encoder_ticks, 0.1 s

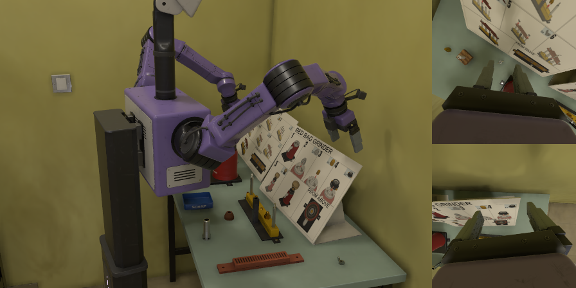R joints 152 39 34 106 96 63 27, 567 -230 334, 44 1 -90, 3 -100 0, 94. L joints 162 45 -1 113 92 45 33, 517 410 211, 37 12 -92, 19 -98 -5, 42. Torso joints 840. Base. Camera -346 -1210 814, 40 84 -36, 91 -42 1
3776,2489,2431,3253,3139,2769,2354,94,3887,2565,2031,3337,3092,2562,2424,42,840,0,0,2048

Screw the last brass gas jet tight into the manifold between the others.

3776,2489,2431,3254,3137,2768,2356,94,3883,2603,1950,3279,3090,2534,2471,42,841,0,0,2048
